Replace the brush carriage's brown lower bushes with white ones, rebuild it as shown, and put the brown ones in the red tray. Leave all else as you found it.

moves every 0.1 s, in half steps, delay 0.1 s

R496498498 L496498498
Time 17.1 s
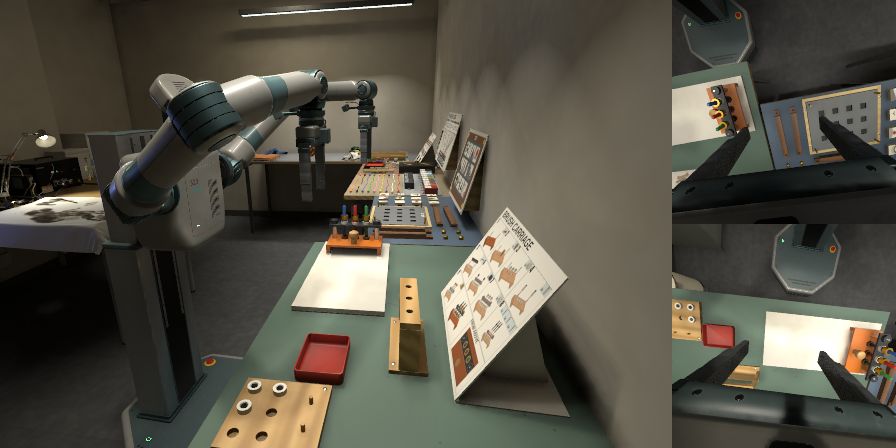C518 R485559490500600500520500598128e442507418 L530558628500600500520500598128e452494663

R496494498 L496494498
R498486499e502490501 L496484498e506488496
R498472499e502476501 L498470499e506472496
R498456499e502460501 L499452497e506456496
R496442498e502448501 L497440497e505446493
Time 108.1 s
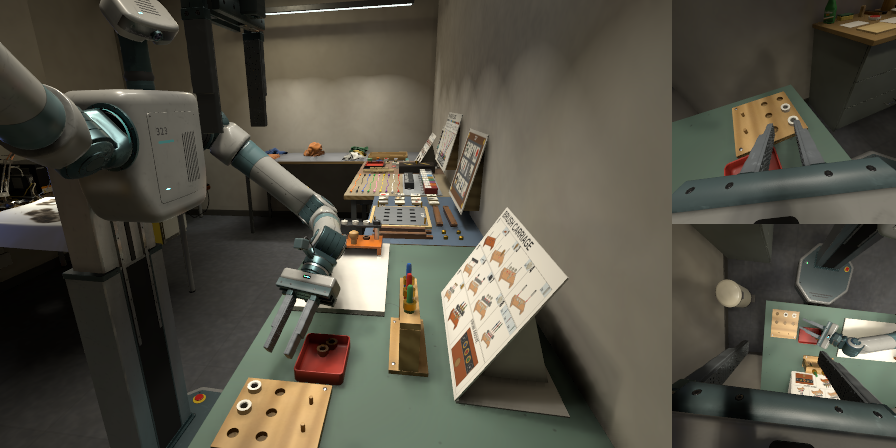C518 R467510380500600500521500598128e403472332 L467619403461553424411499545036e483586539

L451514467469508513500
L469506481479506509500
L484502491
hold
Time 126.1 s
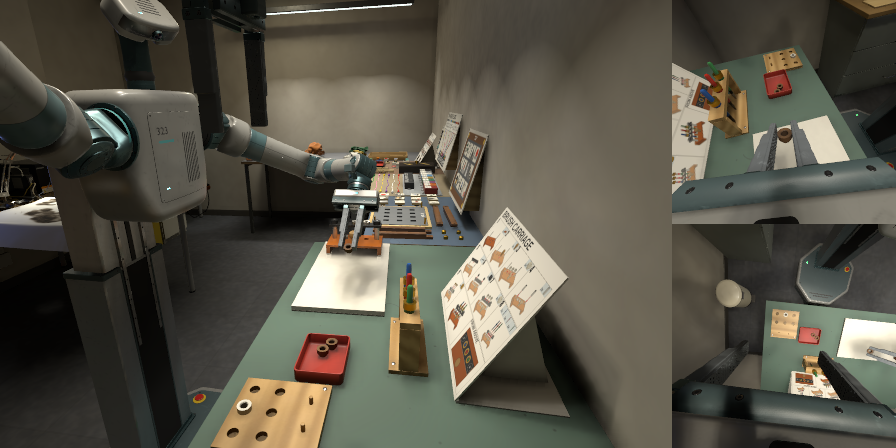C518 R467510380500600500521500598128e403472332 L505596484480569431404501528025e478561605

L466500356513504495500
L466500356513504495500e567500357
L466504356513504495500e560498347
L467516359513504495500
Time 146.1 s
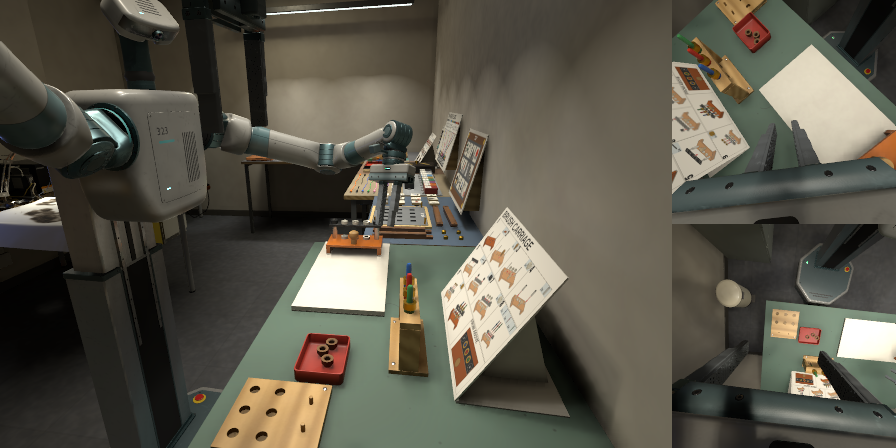C518 R467510380500600500521500598128e403472332 L534587504484594469426509566028e493549588

L512482360533522477500e565428334
L512484358531522478500e551430331
L512488358527518481500
L510496357521514485500
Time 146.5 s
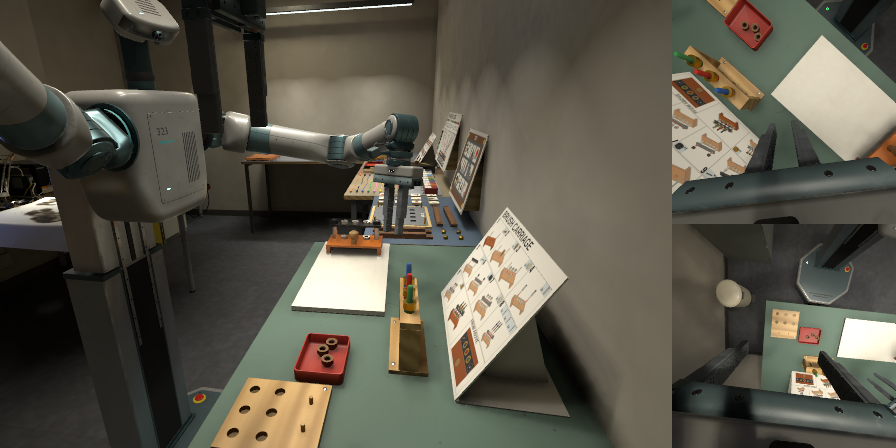C518 R467511380500600500521500598128e403473332 L536585482493599489436504577028e504539563

L510504359515510489500
L507510367507506492500
L506512379
L504512406
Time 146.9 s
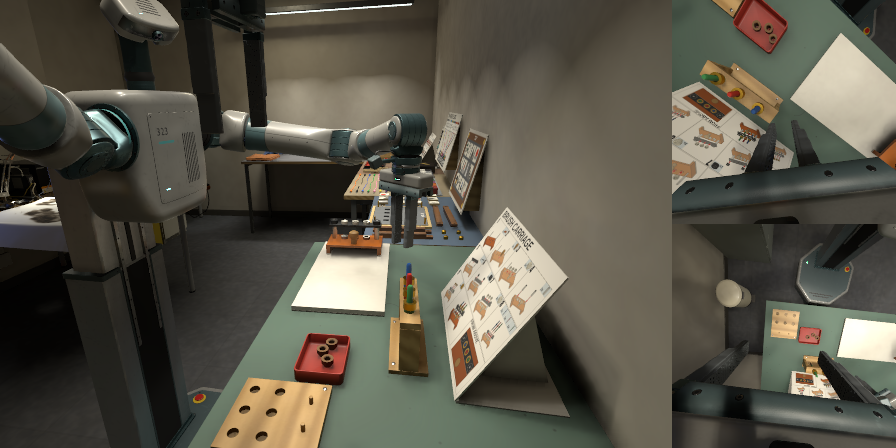C518 R467511380500600500521500598128e403473332 L538585459499600500441499581028e507533537

L501510434
L501506461
L500502483
hold
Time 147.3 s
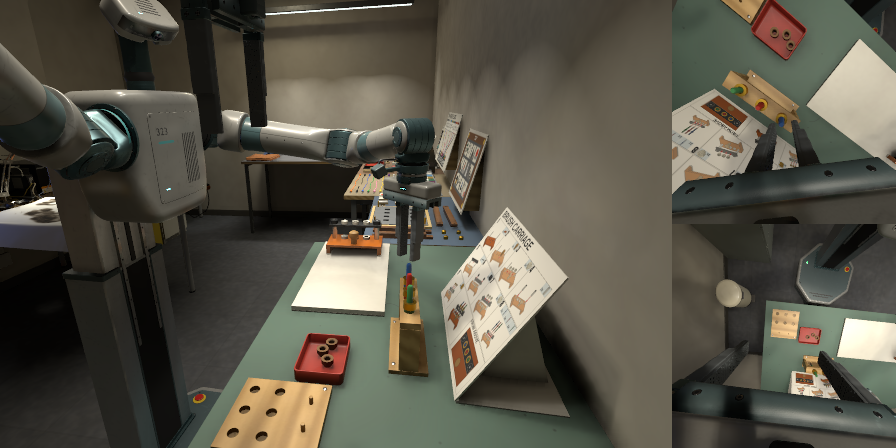C518 R467511380500600500521500598128e403472332 L539587446500600501442499581028e505533523

hold
hold
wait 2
L498498506
hold
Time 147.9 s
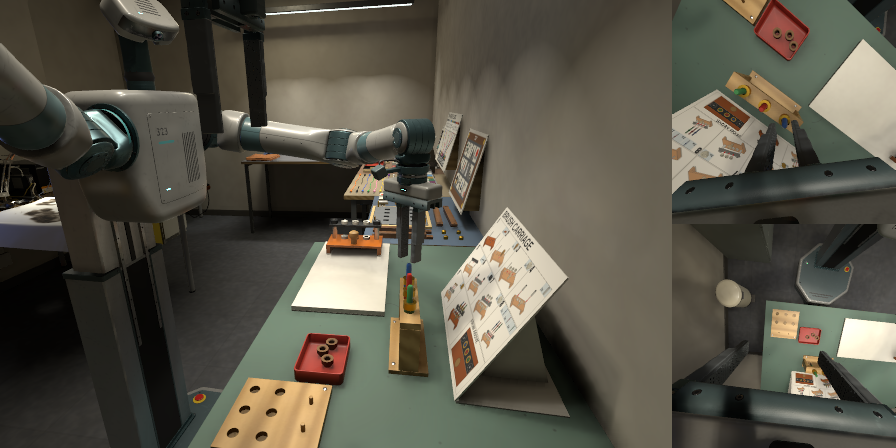C518 R467510380500600500521500598128e403472332 L539587445500600500442500581028e505533522

hold
hold
L498498504
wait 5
L498514504
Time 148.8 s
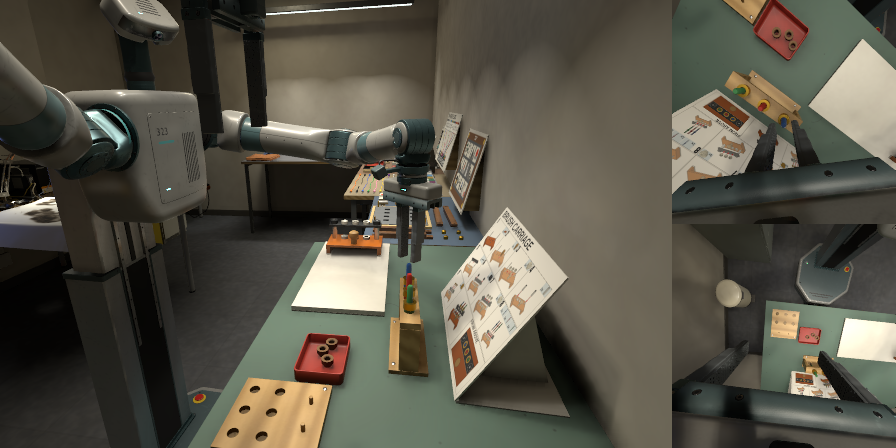C518 R467510380500600500521500598128e403472332 L539587445500600500442500581028e505533523

L500530504
L500546504e497516497
L501554503e495522496
L499548502
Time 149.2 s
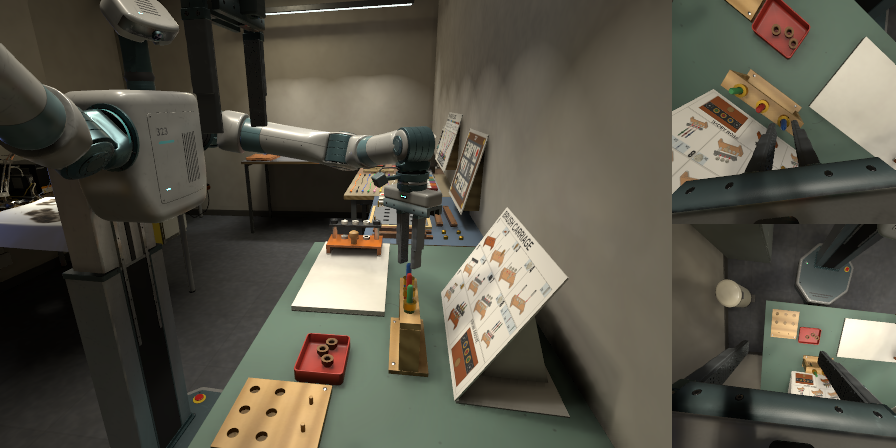C518 R467510380500600500521500598128e403472332 L540592446500600500442500581028e505535523

L499538502
L497522501
hold
L498504504
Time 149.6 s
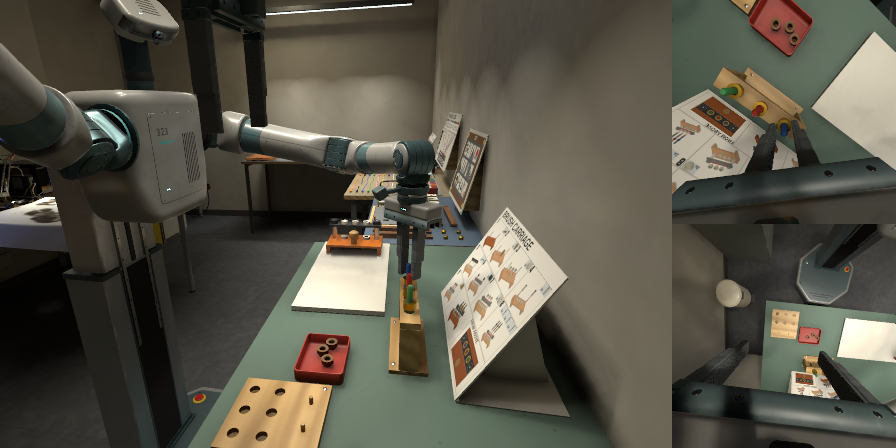C518 R467511380500600500521500598128e403473332 L540598445500600500442500581028e504538523

L498500504
L498498504500500500472
hold
hold
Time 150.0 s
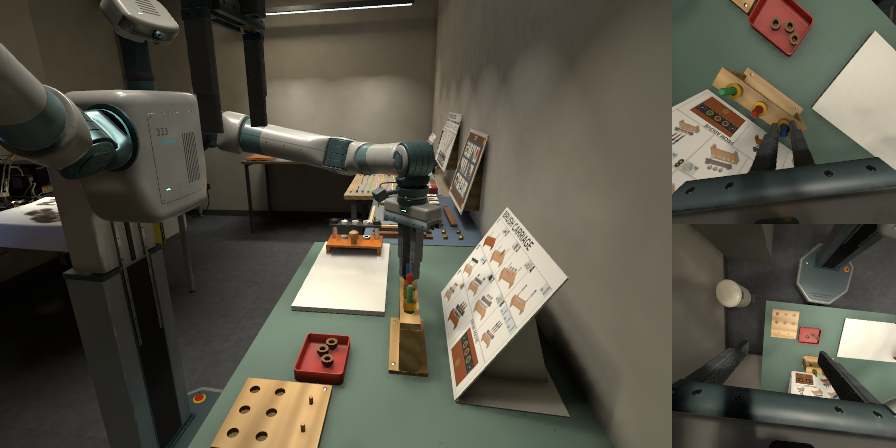C518 R467510380500600500521500598128e403473332 L540599446500600500442500581011e504538523

hold
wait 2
L498474504
L498448504
L499410502
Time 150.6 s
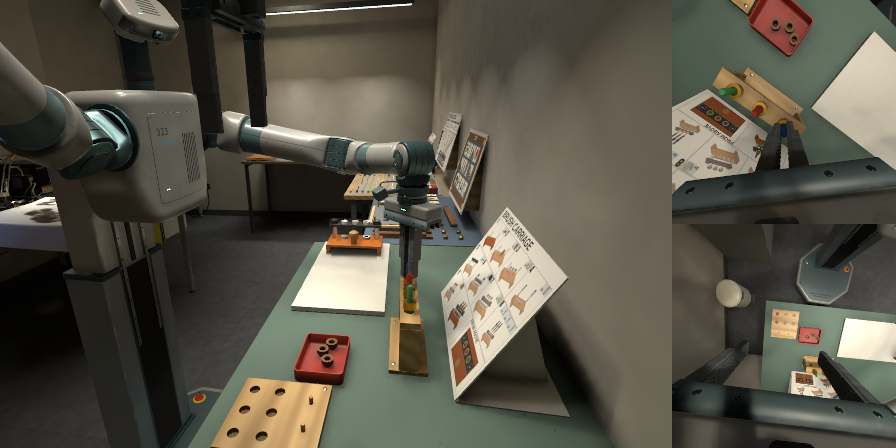C518 R467511380500600500521500598128e403473332 L540597446500600500442500581011e504538523

L497382501
L497362501e508416486
L496356505e507398492
L492366519e510394508
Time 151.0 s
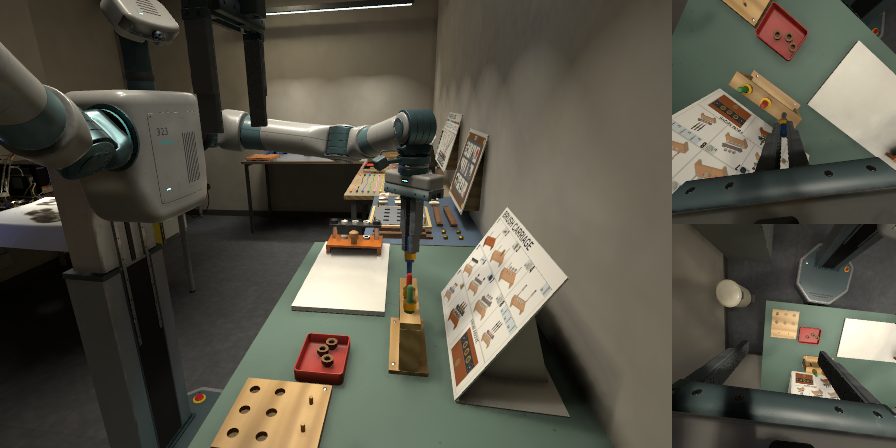C518 R467510380500600500521500598128e403472332 L540580445500600500442500581011e506530523

L489386539e509402536
Re504502500 L481420572e511420574
L473450603e513440607
L467478629e510468629
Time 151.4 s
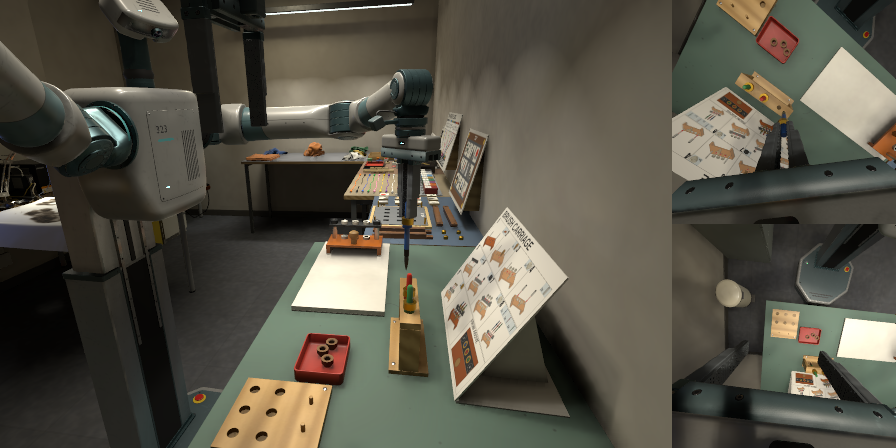C518 R467510380500600500520500598128e403472332 L538563452501600500442500581011e507514528

L462490640
L463496645
L462498646e488488646
L462498646e480484645
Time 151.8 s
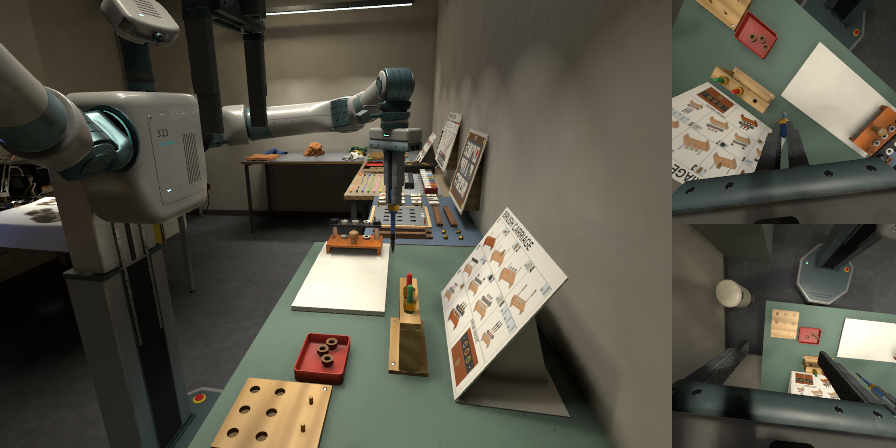C518 R467510380500600500521500598128e404473333 L533561473501600499442501581011e508510550

L461498648e472484642
L459500648e466496637
L461500648
L462500646
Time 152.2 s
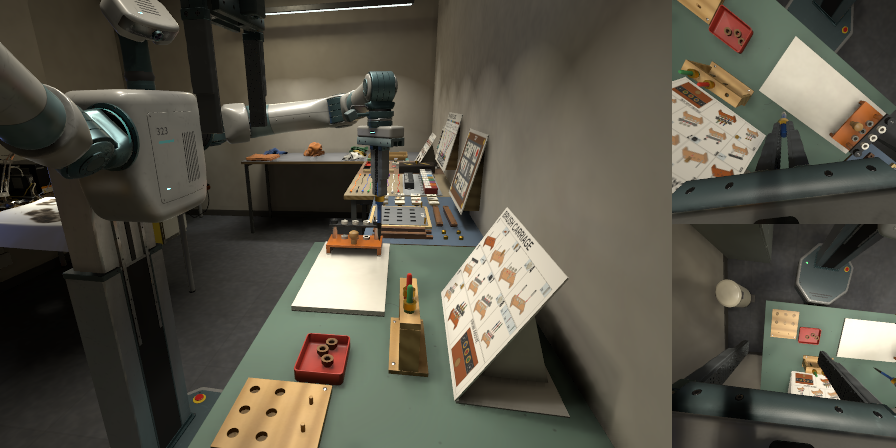C518 R467510380500600500521500598128e403473332 L527561495501600500442501581011e504508573

L462500646
L462500646
L461500648
L462498646
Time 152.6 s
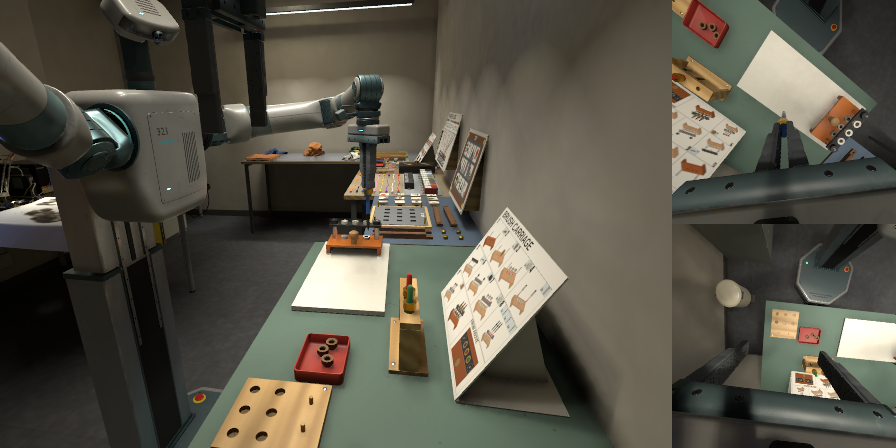C518 R467510380500600500521500598128e403473332 L521561518500600499442501581011e495509595

L462498646502500501500
L463498645
L461498644e405506606
L461498644e399500599
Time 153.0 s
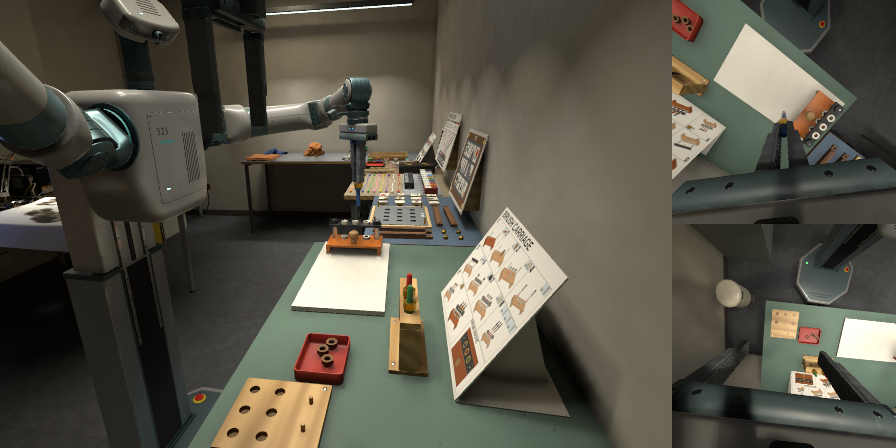C518 R467510380500600500521500598128e403473332 L516561541500600500442501581011e482511614

L461498644
L462498642
L464502636
L470520617
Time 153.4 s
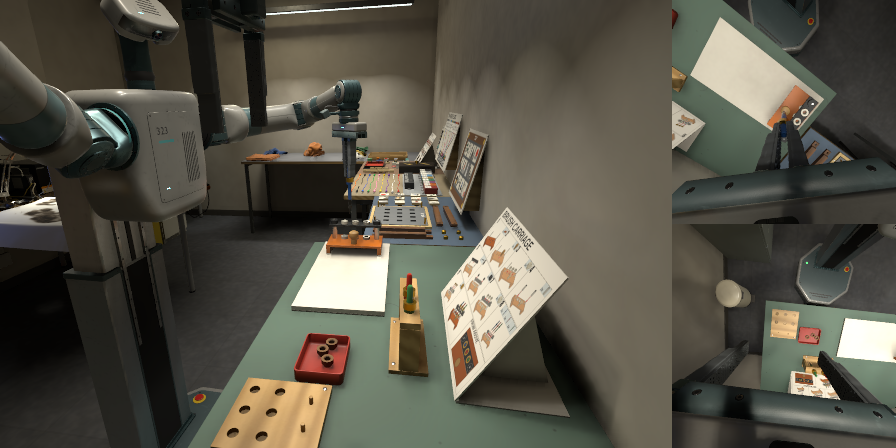C518 R467510380500600500521500598128e403473332 L510561563500600500442501581011e465512630

L476536592
L483546558
L490544530
L495530513
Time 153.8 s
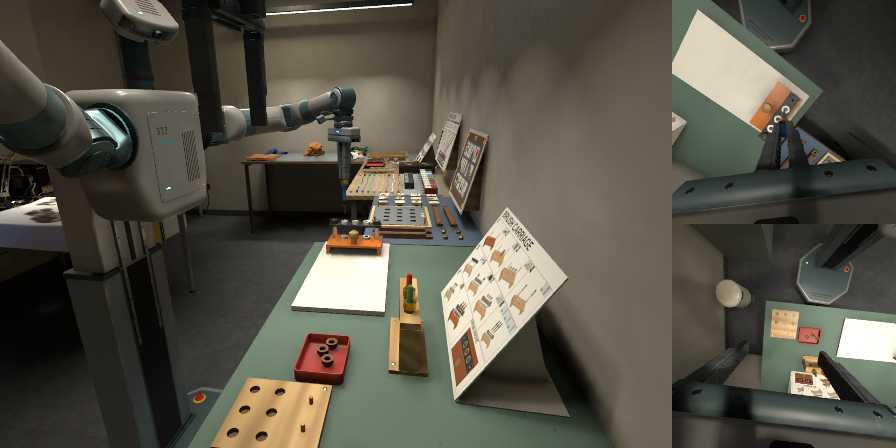C518 R467510381500600500521500598128e404473332 L506567577500600500442500581011e451514639

hold
hold
hold
hold
hold
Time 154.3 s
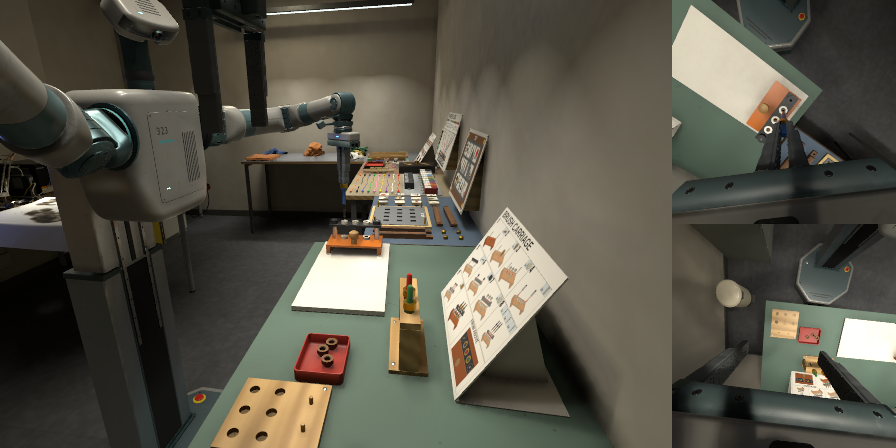C518 R467510380500600500521500598128e404473332 L506570578500600500442500581011e449515640

hold
L497498497
hold
hold
L499498497
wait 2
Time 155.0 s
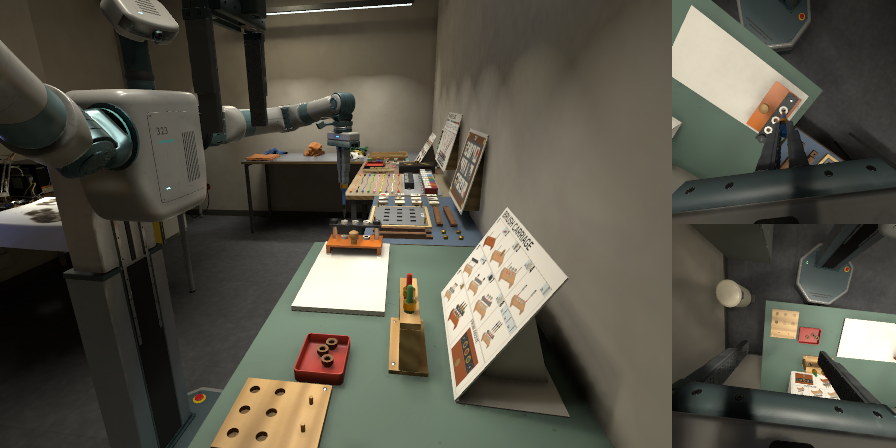C518 R467510380500600500521500598128e404473332 L506570578500600500442500581011e449515640

hold
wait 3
L496512498
L496528498
L496546500
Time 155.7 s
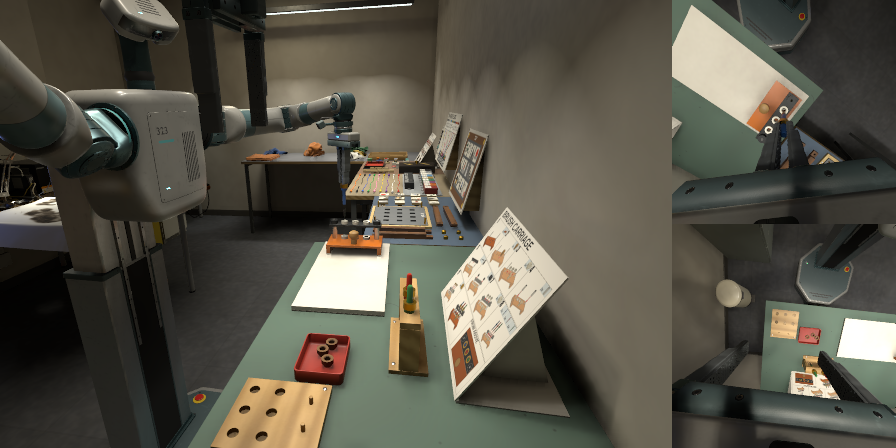C518 R467510380500600500521500598128e404473332 L506570578500600500442500581011e449515640

L496556500
L497556501
L498548499
L498532499
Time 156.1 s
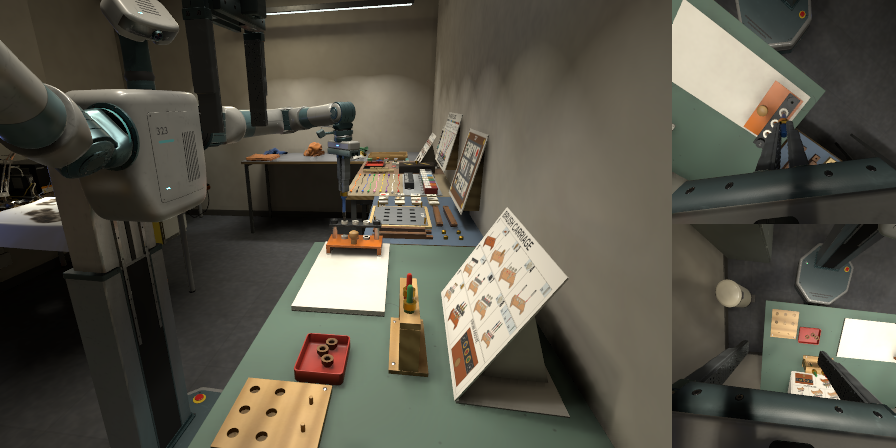C518 R467510380500600500521500598128e404473332 L506578578500600500442500581011e448517640

hold
hold
hold
hold
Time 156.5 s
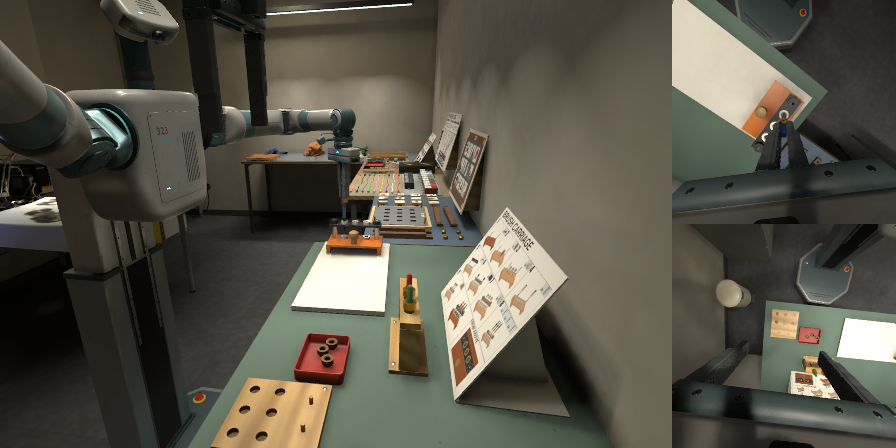C518 R467510380500600500521500598128e404473332 L506583578500600500442500581011e448518640

L498514499
L498532499
L497552501
L497562501
L497560501
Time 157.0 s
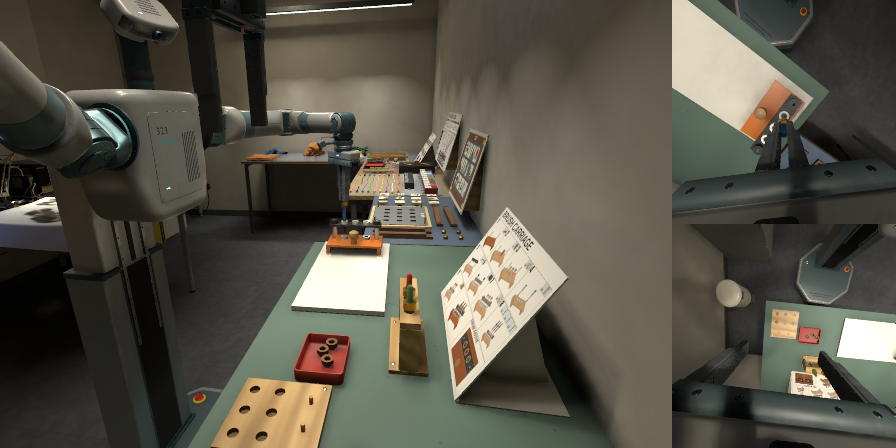C518 R467510380500600500521500598128e404473332 L506587578500600500442500581011e448519640

L497552501
L498540499
L496532498
L496520498
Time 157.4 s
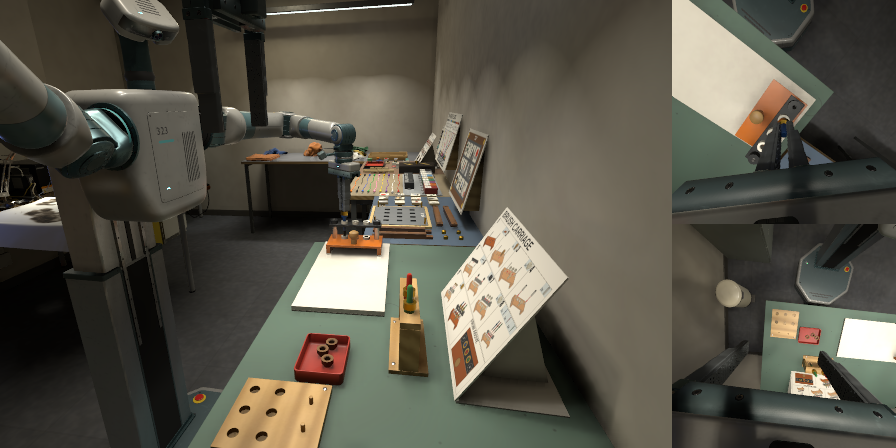C518 R467510380500600500521500598128e404473332 L506596578500600500442500581011e448521640

L496510498500500500518
L498502499
hold
hold
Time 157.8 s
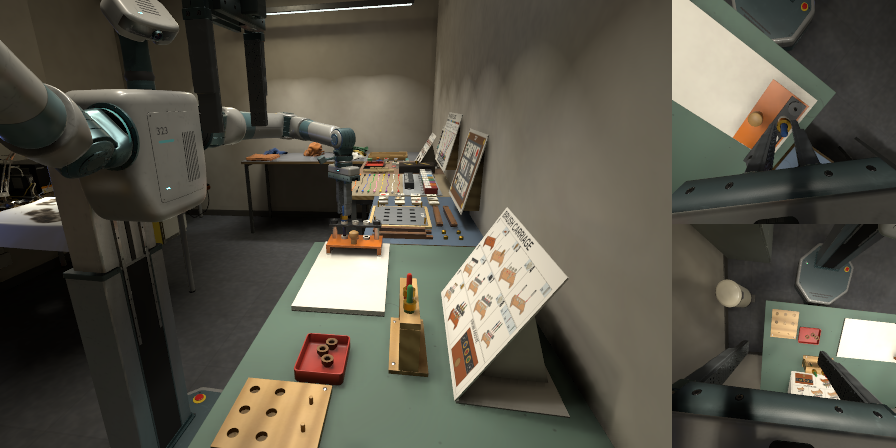C518 R467510380500600500521500598128e404473332 L506599578500600500442500581029e448522640

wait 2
L498474499
L498452499
L500428494
L500422483e516480493
